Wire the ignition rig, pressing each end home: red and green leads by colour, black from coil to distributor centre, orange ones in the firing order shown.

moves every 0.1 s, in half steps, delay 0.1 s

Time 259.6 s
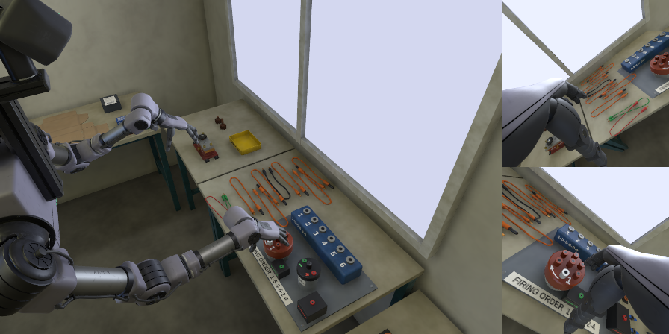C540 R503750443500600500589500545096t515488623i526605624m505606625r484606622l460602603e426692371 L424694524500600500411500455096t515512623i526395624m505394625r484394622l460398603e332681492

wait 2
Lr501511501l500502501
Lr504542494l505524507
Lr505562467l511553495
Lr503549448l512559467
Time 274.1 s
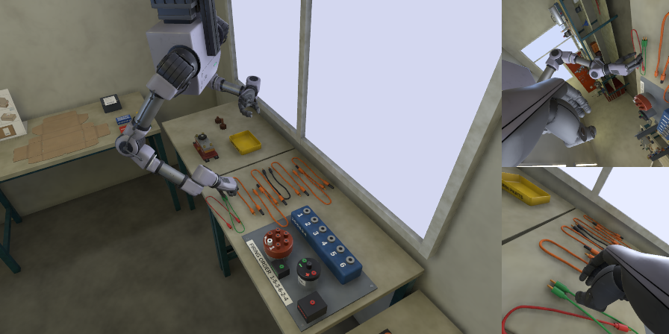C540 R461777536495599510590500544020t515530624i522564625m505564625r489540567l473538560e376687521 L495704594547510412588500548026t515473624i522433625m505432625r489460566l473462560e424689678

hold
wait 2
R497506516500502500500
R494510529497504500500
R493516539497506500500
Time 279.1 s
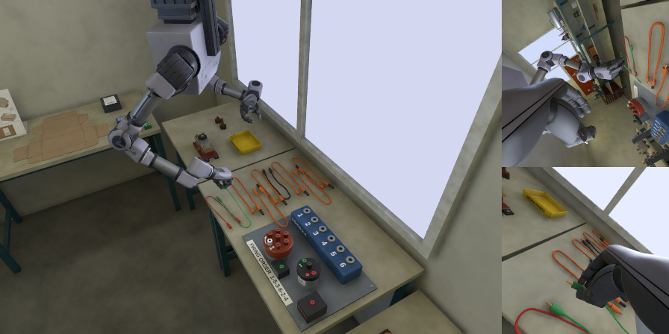C540 R456768542503600506581495558006t515534625i521555626m505555625r488543556l472540551e370681524 L497712594546514412589499546026t515473624i522433625m505432625r489460566l473462560e426691675

R503436505502464483500 L508546499507502501500
R509436508500466482500 L508546499508502499500
R516438509500466482500 L508544499508504499500
R522438508501468480500 L507544498507504501500
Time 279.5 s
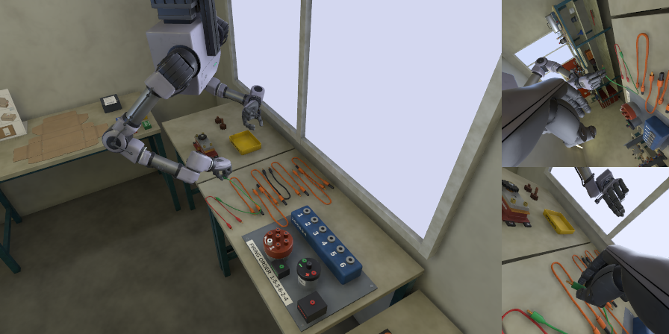C540 R458753543514599508560485578006t515534625i521555626m505555625r488543556l472540551e367678517 L498723594544518412590496544026t515473624i522433625m505432625r489460566l473462560e428694672

R530436505500468479500 L508544497507502501500
R533436507500468476500 L507544498507502501500
R539438510500468476500 L506544500507502501500
R539440510500470476500 L507542498506502502500
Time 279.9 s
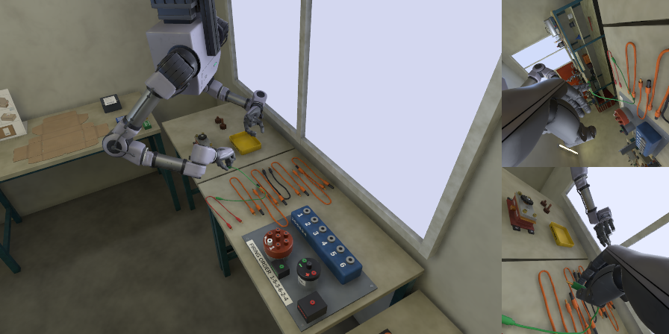C540 R464740545527595512538477590006t515534625i521555626m505555625r488543556l472540551e369678510 L500732593542523412590495542026t515473624i522433625m505432625r489460566l473462560e430696669

R540438508500470476500 L508544497506504502500
R539436510501472474500 L508544497506504502500
R541438511501472474500 L508544497507502501500
R538438511501472474500 L507544498507502501500
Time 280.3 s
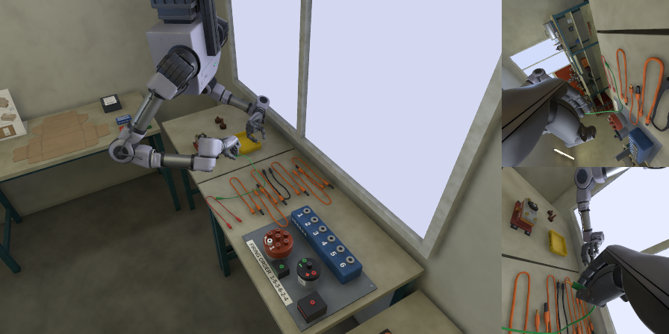C540 R473727548541589519514473595006t515534625i521555626m505555625r488543556l472540551e375682505 L501741593540526412591494540026t515473624i522433625m505432625r489460566l473462560e434699665

R539436510499472473500 L508544497506502502500
R539434510501472472500t503514496m500495497 L507544495506504502500
R539432513501472472500 L508544494506504502500
R538432514502472473500 L508540494506504502500
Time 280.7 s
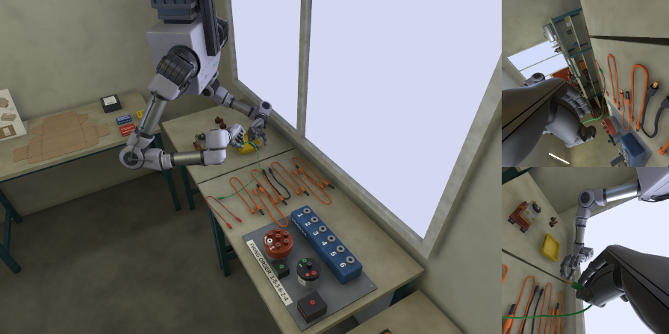C540 R481713550552580529489473596006t516534625i521555626m505555624r488543556l472540551e384688503 L502750592538530413592494538026t515473624i522433625m505432625r489460566l473462560e438701661

R536434513502474473500 L508536494504504501500
R535434512503474471500 L505530494503504503500
R533432510503476471500 L508522494502506501500
R533432510503474471500 L508514494499506502500
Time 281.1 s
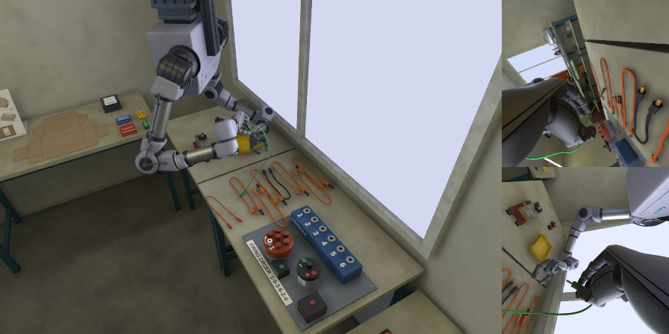C540 R489699553561568540466476591006t516534625i521555626m505554624r488543556l472540551e397696504 L504757591535533412593494535026t515473624i522433625m505432625r489460566l473462560e442703658

R533432510502474470500 L508508497497506500500
R531436510502476470500 L504506498496504502500
R528436511503478471500 L504504501496504502500
R525440508504480474500t501512496i499492497m500498499 L503504500493504502500
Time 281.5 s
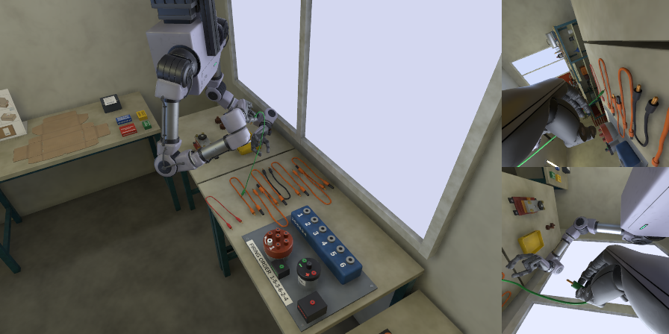C540 R496685556566554552447484583006t516534625i521556626m505554624r488543556l472540551e413702506 L505759590531531410595496532026t515473624i522433625m505432625r489460566l473462560e447704656

R523446507504480474500t501510497m500499500 L503502503493504502500
R522452505504482477500i499493497 L502502501493502502500
R519458506501484480500 L499500502496502502500
R516462506502488483500m500498499 L500500500496502502500
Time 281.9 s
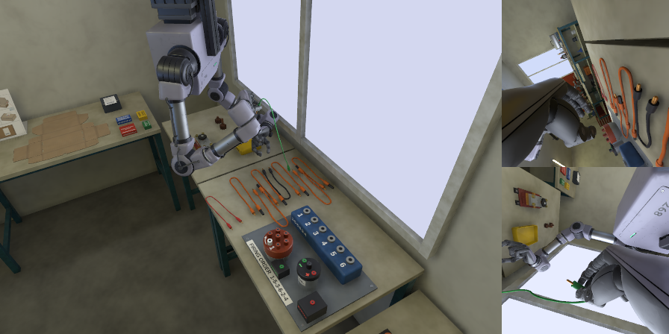C540 R500673558566542562434492575006t516534625i521556626m505555624r488543556l472540551e428705509 L505759590529527408595498530026t515473624i522433625m505432625r489460566l473462560e449705655

R513466506500490484500 L502500501496502502500
R510472503500492487500
R509478502501492490500 L499500502497500500500
R506486502502494494500
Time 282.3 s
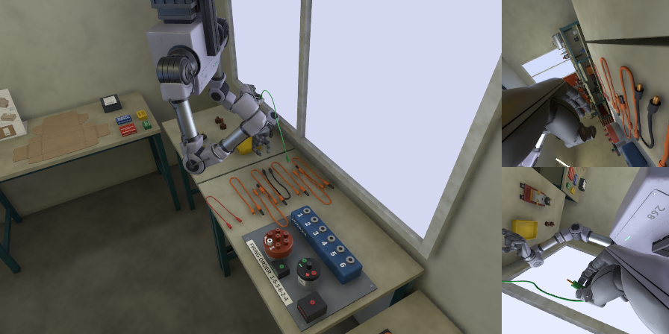C540 R502667559566535567429498570006t516534625i521556626m505555624r488543556l472540551e439705512 L505759590528525407596500529026t515473624i522433625m505432625r489460566l473462560e451705655

L500500500
hold
hold
hold
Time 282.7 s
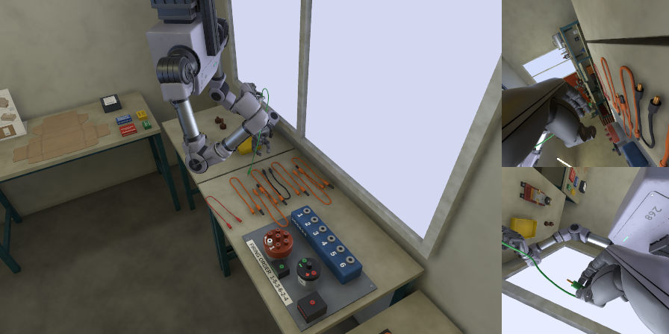C540 R503665559565533569427500569006t516534625i521556626m505555624r488543556l472540551e442705513 L505759590528525407596500529026t515473624i522433625m505432625r489460566l473462560e451705655

hold
hold
hold
hold
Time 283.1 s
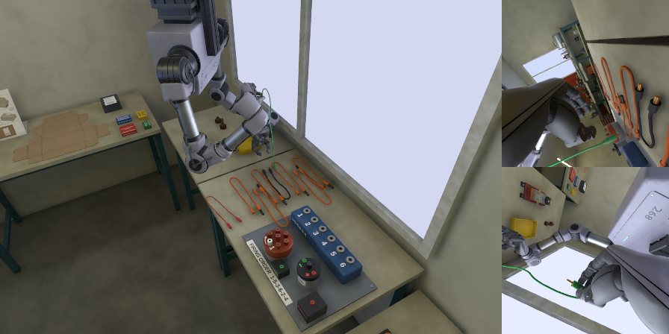C540 R503665559565533569427500569006t516534625i521556626m505555624r488543556l472540551e441705513 L505759590528525407596500529026t515473624i522433625m505432625r489460566l473462560e451705655

hold
hold
hold
hold
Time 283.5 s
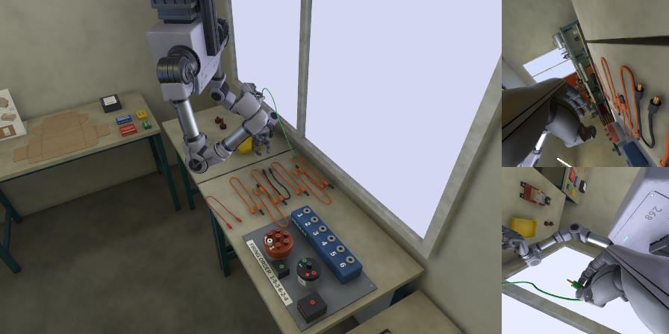C540 R503665559565533569427500569006t516534625i521556626m505555624r488543556l472540551e441705513 L505759590528525407596500529026t515473624i522433625m505432625r489460566l473462560e451705655

hold
hold
hold
hold
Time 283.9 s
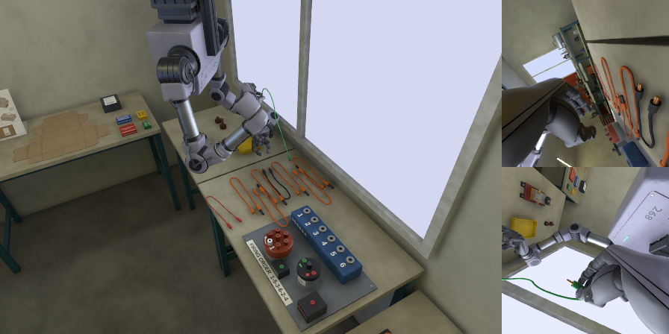C540 R503665559565533569427500569006t516534625i521556626m505555624r488543556l472540551e441705513 L505759590528525407596500529026t515473624i522433625m505432625r489460566l473462560e451705655

hold
hold
hold
hold
